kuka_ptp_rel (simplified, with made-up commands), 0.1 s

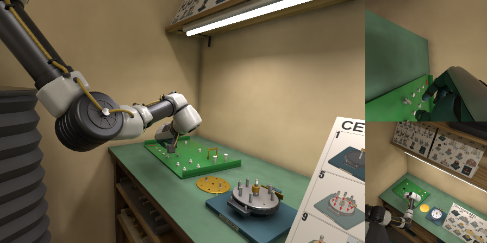R joints 13 29 85 80 -67 -115, 521 -286 66, 66 12 -74, -6 99 11, 8, tips 15 31 125, 15 63 126, 6 44 74, -10 40 66, -21 39 60. Torso joints 426. Base. Camera -167 -672 323, 89 42 -19, 44 -90 4

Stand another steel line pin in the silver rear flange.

PTP_REL {A1 0.11, A2 -0.10, A3 -0.02, A4 -0.31, A5 -0.22, A6 -0.13}
GRIP(7.9)
